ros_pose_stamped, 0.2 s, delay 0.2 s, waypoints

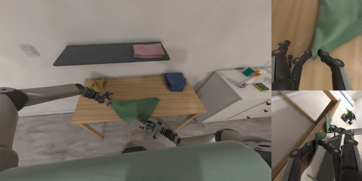R 387 -117 -16, 59 80 -10, -53 47 71, 0, tips 0 -10 146, 23 84 143, 0 8 148, -23 78 145. L 582 181 40, 10 -53 -84, -99 -5 -9, 0, tips 0 10 146, 23 -78 145, 0 -8 148, -23 -78 145. Base. Head -6 52. Camera 129 -8 765, 61 -6 -79, -10 -99 0
right_pose: {position: {x: 0.3869, y: -0.1166, z: -0.0161}, orientation: {x: -0.054, y: 0.739, z: 0.511, w: 0.436}}
right_gripper: {position: 0.0004}
right_thumb: {thumb_x: 0.0000, thumb_y: -0.0097, thumb_z: 0.1457}
right_index: {index_x: 0.0230, index_y: 0.0840, index_z: 0.1431}
right_middle: {middle_x: 0.0000, middle_y: 0.0084, middle_z: 0.1480}
right_ring: {ring_x: -0.0230, ring_y: 0.0781, ring_z: 0.1453}
left_pose: {position: {x: 0.5824, y: 0.1812, z: 0.0395}, orientation: {x: 0.686, y: -0.671, z: 0.231, w: 0.160}}
left_gripper: {position: 0.0001}
left_thumb: {thumb_x: 0.0000, thumb_y: 0.0102, thumb_z: 0.1462}
left_index: {index_x: 0.0230, index_y: -0.0776, index_z: 0.1449}
left_middle: {middle_x: 0.0000, middle_y: -0.0076, middle_z: 0.1481}
left_ring: {ring_x: -0.0230, ring_y: -0.0780, ring_z: 0.1453}
base: {forward: 0.0000, left: 0.0000, turn_left: 0.000}
head: {pan: -0.105, tilt: 0.908}

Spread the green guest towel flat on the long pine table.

right_pose: {position: {x: 0.3831, y: -0.1197, z: 0.0215}, orientation: {x: -0.009, y: 0.757, z: 0.511, w: 0.407}}
right_gripper: {position: 0.0000}
right_thumb: {thumb_x: 0.0000, thumb_y: 0.0182, thumb_z: 0.1294}
right_index: {index_x: 0.0230, index_y: 0.0884, index_z: 0.1405}
right_middle: {middle_x: 0.0000, middle_y: -0.0334, middle_z: 0.1193}
right_ring: {ring_x: -0.0230, ring_y: 0.0780, ring_z: 0.1454}
left_pose: {position: {x: 0.5793, y: 0.1753, z: 0.0537}, orientation: {x: 0.684, y: -0.672, z: 0.232, w: 0.164}}
left_gripper: {position: 0.0004}
left_thumb: {thumb_x: 0.0000, thumb_y: -0.0189, thumb_z: 0.1295}
left_index: {index_x: 0.0230, index_y: -0.0772, index_z: 0.1446}
left_middle: {middle_x: 0.0000, middle_y: 0.0333, middle_z: 0.1191}
left_ring: {ring_x: -0.0230, ring_y: -0.0779, ring_z: 0.1453}
base: {forward: 0.0000, left: -0.0006, turn_left: 0.000}
head: {pan: -0.103, tilt: 0.906}
